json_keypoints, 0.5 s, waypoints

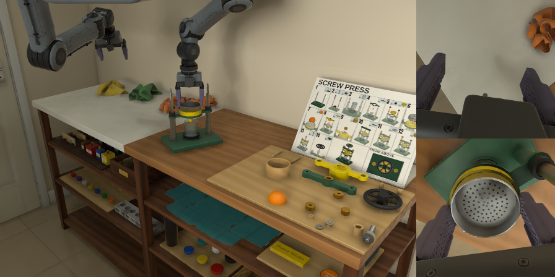R 486 -52 169, 0 0 -100, 25 -97 0, 79. L 608 324 320, 54 16 -83, 31 -95 2, 94. Base. Camera -896 -480 648, 89 23 -40, 24 -97 -2
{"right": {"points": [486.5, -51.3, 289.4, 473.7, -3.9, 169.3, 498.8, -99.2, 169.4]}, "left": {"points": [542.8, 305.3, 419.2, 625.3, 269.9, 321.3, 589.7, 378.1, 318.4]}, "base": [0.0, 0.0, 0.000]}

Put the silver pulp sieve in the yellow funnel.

{"right": {"points": [485.8, -51.3, 280.4, 471.4, 2.4, 160.3, 499.8, -105.4, 160.4]}, "left": {"points": [543.1, 305.2, 419.2, 625.6, 269.8, 321.3, 590.0, 378.0, 318.5]}}
